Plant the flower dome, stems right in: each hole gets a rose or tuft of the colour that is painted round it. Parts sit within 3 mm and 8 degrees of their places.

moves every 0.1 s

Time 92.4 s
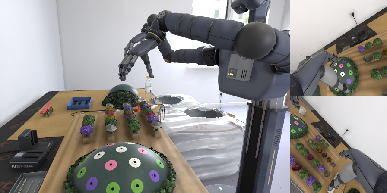C514 R488510518500600500409500459096t515488623i521606624m504606625r487607622l472604602e541511583 L492524423500600500591500541096t515512623i521394624m504394625r487393622l472396602e569495376

hold
hold
Li501500500r500511501l500502501
Li502500500m501500500r500542494l502524507
Li502500500m502500500r502563467l506554496
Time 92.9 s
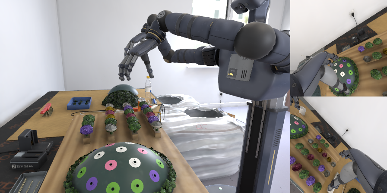C514 R488510518500600500409500459096t515488623i521606624m504606625r487607622l472604602e541511583 L492524423500600500591500541096t515512623i523395624m505394625r487424620l473412608e569495376

Lr503550448l507560468
Ll505537455
Ll501510465
Ll500500486
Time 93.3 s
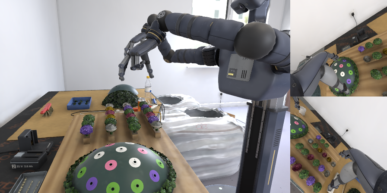C514 R488510518500600500409500459096t515488623i521606624m504606625r487607622l472604602e541511583 L492524423500600500591500541096t515512623i523394624m506394625r490461571l478462564e569495376

Lr500499495l500499494
R500498500 L500498500
R500494500e500494500 L500494500r500500498e500494500
R500488500e501487501 L500488500r500500499e500487500
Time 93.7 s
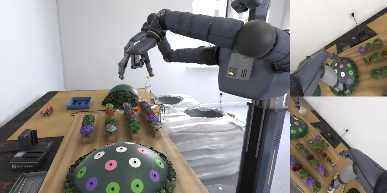C514 R488508518500600500409500459096t515488623i521606624m504606625r487607622l472604602e541511583 L492522423500600500591500541096t515512623i523394624m506394625r490460567l479461560e569494376

R501482500e501482501 L501482500e500482500
R501477500e498481498 L501477500e500479500
R501473499e496479496 L501473500e500476501
R500476499e498479498 L500476500e500477500
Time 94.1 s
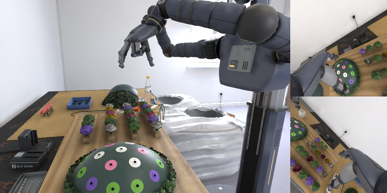C514 R489498518500600500409500459096t515488623i521606624m504606625r487607622l472604602e540502582 L492512423500600500591500541096t515512623i523394624m506394625r490460566l479461560e569484376

R500478500e500479500 L500478500e500478500
R500479500e501478501 L500479500e500479500
R500479500e500479500 L500479500e500480500
R500479500e500480500 L500479500e500480500
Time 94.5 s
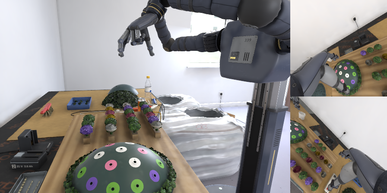C514 R488488518500600500409500459096t515488623i521606624m504606625r487607622l472604602e540493582 L492502423500600500591500541096t515512623i523394624m506394625r490460566l479461560e569475376

R500479500e500479500 L500480500e500479500
R500480500e501479501 L501480500e500479500
R501480500e500480500 L501480500e500480500
R501480500e500481500 L500480500e500481500
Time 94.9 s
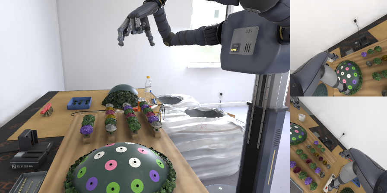C514 R488479518500600500409500459096t515488623i521606624m504606625r487607622l472604602e540484582 L492494423500600500591500541096t515512623i523394624m506394625r490460566l479461560e569466376

R500480499e500480500 L500480500e500481500
R500481499e501480500 L500481500e500481500
R500480500e501480501 L500481499e500480499
R500481500e502479502 L500481500e500480499
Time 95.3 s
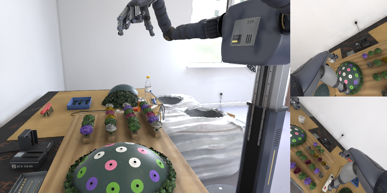C514 R488471518500600500409500459096t515488623i521606624m504606625r487607622l472604602e540475582 L492485423500600500591500541096t515512623i523394624m506394625r490460566l479461560e569457376

R501484500e505478504 L501484500e500481499
R501490500e504484503 L501490500e500488499
Le500494500
hold
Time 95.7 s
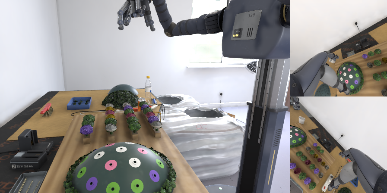C514 R489468518500600500409500459096t515488623i521606624m504606625r487607622l472604602e542468584 L492482423500600500591500541096t515512623i523394624m506394625r490460566l479461560e569451376

R499499500
hold
hold
L501498500
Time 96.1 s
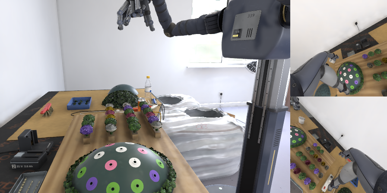C514 R488467518500600500409500459096t515488623i521606624m504606625r487607622l472604602e541469583 L492481423500600500591500541096t515512623i523394624m506394625r490460566l479461560e569451376

B501500494
B503500484
B506500472
R499500502 L498500502 B509500461
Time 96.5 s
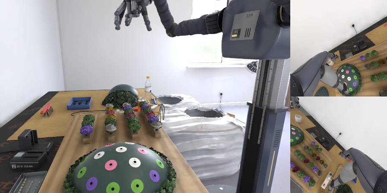C514 R490467526500600500407500464096t515488623i521606624m504606625r487607622l472604602e545469587 L488481430500600500593500535096t515512623i523394624m506394625r490460566l479461560e564451378

B511500451
R500500502 L499500502 B512499443
B514499436
R501500501 B515499430
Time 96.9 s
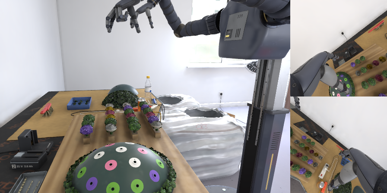C514 R496467549500600500402500482096t515488623i521606624m504606625r487607622l472604602e560468598 L476481456500600500598500518096t515512623i523394624m506394625r490460566l479461560e543451390

L501500501 B516499426
R500500501 B516499423
L500500501 B517499423
B517499423
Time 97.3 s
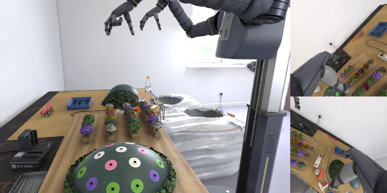C514 R510467577500600500400500505096t515488623i521606624m504606625r487607622l472604602e584468610 L469481491500600500600500494096t515512623i523394624m506394625r490460566l479461560e519451410

B516499426
B515499430
B514499436
B512499443
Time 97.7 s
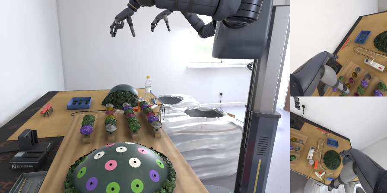C514 R528467599500600500403500526096t515488623i521606624m504606625r487607622l472604602e608468615 L470481523500600500596500474096t515512623i523394624m506394625r490460566l479461560e501451434

B510499452
R500499498 B508499461
L500499498 B506499472
B504499483
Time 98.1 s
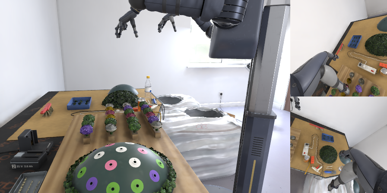C514 R538467608500600500407500536096t515488623i521606624m504606625r487607622l472604602e622468615 L473481538500600500593500464096t515512623i523394624m506394625r490460566l479461560e494451450

R499500498 L499500496
L499500497
R499499498
hold
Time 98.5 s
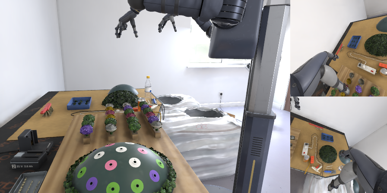C514 R539467608500600500407500537096t515488623i521606624m504606625r487607622l472604602e622469615 L473481539500600500593500463096t515512623i523394624m506394625r490460566l479461560e493451451

hold
B500500500
hold
L502501501502500499500
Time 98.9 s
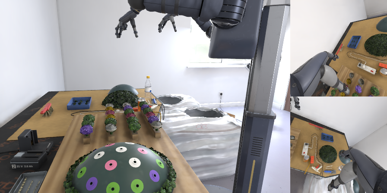C514 R539467608500600500407500537096t515488623i521606624m504606625r487607622l472604602e622469615 L473481539500600500593500463096t515512623i523394624m506394625r490460566l479461560e493451451

L504503503504500497500
L506505506506500494500e499501498
L510506510509500492500e499501497
L513507512511499489500e498505495
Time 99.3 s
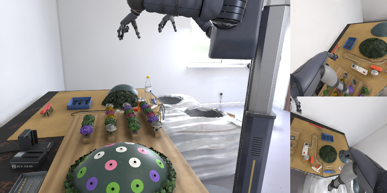C514 R539467608500600500407500537096t515488623i521606624m504606625r487607622l472604602e622469615 L477484543510599511593495463096t515512623i523394624m506394625r490460566l479461560e492452449

L516508514513499486500e497509493
L520506515516498483500e497507493
L523504516518497480500e497508492
L525501517519496477500e497510491
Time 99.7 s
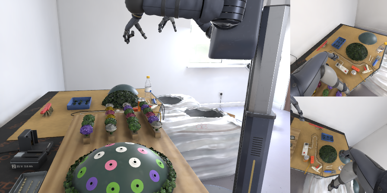C514 R539467608500600500407500537096t515488623i521606624m504606625r487607622l472604602e622469615 L487486551535587535590478463096t515512623i523394624m506394625r490460566l479461560e491456446

Re501497500 L527498517520494473500e496513489
L528493516520493470500e497512488
Re503499500 L527487514521492466500e497513486
L524482512521490462500e497516485
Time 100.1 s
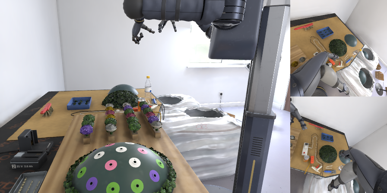C514 R539467608500600500407500537096t515488623i521606624m504606625r487607622l472604602e622469615 L500480560562547563577449462096t515512623i523394624m506394625r490460566l479461560e490461441

Re502497500 L519475509521488458500e499516485
L513472505520487454500e498515483
L504469502519486451500e499517483
L494468498518486448500e500518483
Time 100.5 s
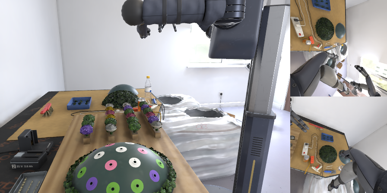C514 R539467608500600500407500537096t515488623i521606624m504606625r487607622l472604602e622469615 L504465562557480580537419454096t515512623i523394624m506394625r490460566l479461560e489468434

Re501500500 L484469492518485446500e500515482
L474473487517485444500e501516481
L464481482516485442500
L455490478516484441500
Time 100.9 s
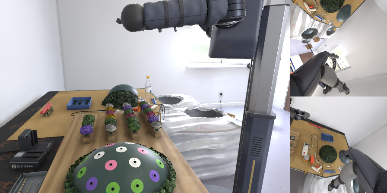C514 R539467608500600500407500537096t515488623i521606624m504606625r487607622l472604602e623468615 L489453556497434575479427435096t515512623i523394624m506394625r490460566l479461560e489474426

L450502473516484441500
L447513468517483441500
L448525464517482442500e505516481
L451537460517481443500e505512481
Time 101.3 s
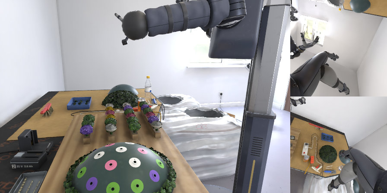C514 R539467608500600500407500537096t515488623i521606624m504606625r487607622l472604602e623468615 L466459543432449553454472416096t515512623i523394624m506394625r490460566l479461560e491481417

L456547456517479445500e506512481
L464554453516477448500e507513482
L473559451516475451500e507512483
L482558452517474452500e506509486
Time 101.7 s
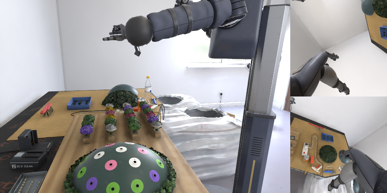C514 R539467608500600500407500537096t515488623i521606624m504606625r487607622l472604602e622468615 L447488518403519513492528404096t515512623i523394624m506394625r490460566l479461560e494487409

L490549458518475454500e505507490
L498537468518477458500e503505495
L505529476517478462500e502505498
L509524480516479465500e501503500
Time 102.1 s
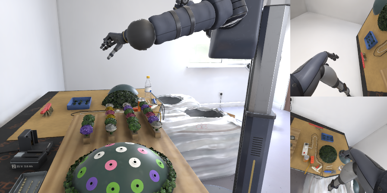C514 R539467608500600500407500537096t515488623i521606624m504606625r487607622l472604602e622468615 L448506504431573497546540421096t515512623i523394624m506394625r490460566l479461560e496489406

L513522482514480468500e501502499
L516519483511482471500e502504499
L517516485509483474500e501502499
L517514487507484477500e500500500
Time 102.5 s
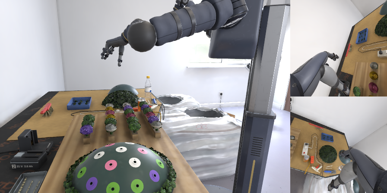C514 R539467608500600500407500537096t515488623i521606624m504606625r487607622l472604602e622468615 L457516497469595497579524444096t515512623i523394624m506394625r490460566l479461560e497491405

L516511489505486481500
L516509491504489483500
L514506493503491486500
L511504493501492489500
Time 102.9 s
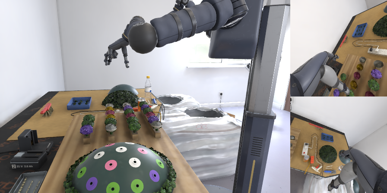C514 R539467608500600500407500537096t515488623i521606624m504606625r487607622l472604602e622468615 L464519493493600499591507459096t515512623i523394624m506394625r490460566l479461560e497492404

L509503495501494492500
L506502497501496494500
L503501498
hold
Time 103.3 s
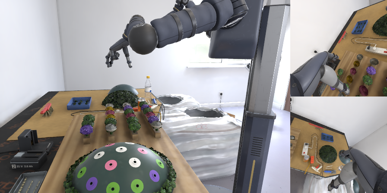C514 R539467608500600500407500537096t515488623i521606624m504606625r487607622l472604602e622468615 L467520492500600500593500464096t515512623i523394624m506394625r490460566l479461560e498493404

hold
L500503496t500498501i500503501m500502500
L499508490499499500500t500490501i500513501m500510500
L498518481497498500500t500489501i500514501m500512500e506501485
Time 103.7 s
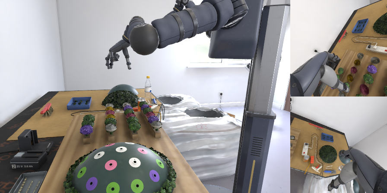C514 R539467608500600500407500537096t515488623i521606624m504606625r487607622l472604602e622468615 L467523489500600499594500465088t515506624i523404626m506400625r490460566l479461560e498493402

L497526475496496501500t500487501i501511500m500512500e509503480
L496532470494494501500t500495501i501500500m500502500e511507481
L496535469493493501500t500480500i500508500m500509499r500500498l500500498e511508484
L496537469492492502500t500498500i500501500m500502500r500499500l501500500e510507486
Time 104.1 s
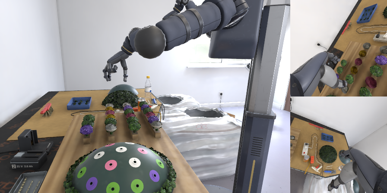C514 R539467608500600500407500537096t515488623i521606624m504606625r487607622l472604602e622468615 L465537475499599490597498474063t515490625i524413626m506411625r490460565l478461559e503495395

L496537469491492502500t501483499i499509500m500510499r500500498l500500499
L496538469491493501500t500506499i500498499m501500500r500500501l500500501
L496538469492493501500
L496538470492492502500i500496500m500497501
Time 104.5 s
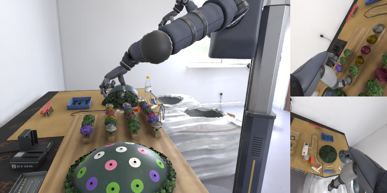C514 R539467608500600500407500537096t515488623i521606624m504606625r487607622l472604602e622468615 L463552463499598478599498484063t515491625i524413625m507413625r490460566l479461559e507499390

L496538471492492502500
L496538472492493502500
L497537474493493502500e505508500
L498532479495495501500
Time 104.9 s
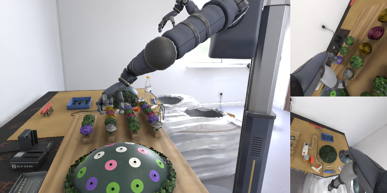C514 R539467608500600500407500537096t515488623i521606624m504606625r487607622l472604602e622468615 L461570449499594466600499496068t515494624i523411626m506412626r490460566l479461560e510503389

L498526484497497501500
L499518490
L500511496499500500500
L500505499
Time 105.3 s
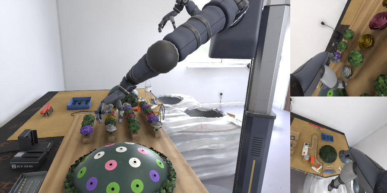C514 R539467608500600500407500537096t515488623i521606624m504606625r487607622l472604602e622468615 L461578445500593464600500498068t515494624i523411626m506412626r490460566l479461560e512506389

hold
hold
hold
L501505499t500494500i500503500m500504500
L502511498i500504500m500505500
